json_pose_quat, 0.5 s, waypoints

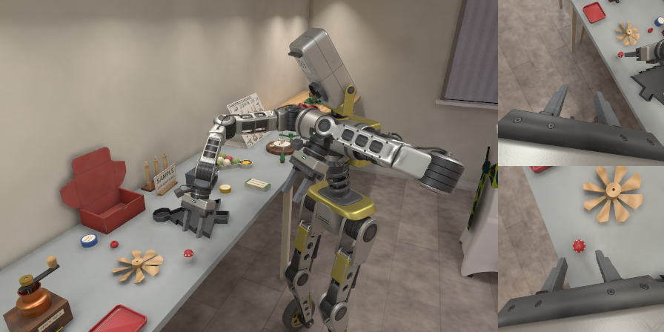R 601 -79 107, 36 13 -93, 35 -94 0, 54. L 399 188 313, 49 -8 -87, -17 -99 0, 50. Base. Camera 956 822 774, -50 -76 -41, -84 55 -1
{"right": {"position": [0.601, -0.079, 0.107], "rotation": [0.032, -0.966, -0.174, -0.190], "gripper": 0.054}, "left": {"position": [0.399, 0.188, 0.313], "rotation": [0.021, 0.962, -0.083, 0.259], "gripper": 0.050}, "base": [0.000, 0.000, 0.000]}

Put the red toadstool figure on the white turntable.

{"right": {"position": [0.616, -0.069, 0.062], "rotation": [0.029, -0.969, -0.154, -0.191]}, "left": {"position": [0.399, 0.188, 0.312], "rotation": [0.022, 0.962, -0.086, 0.259]}}
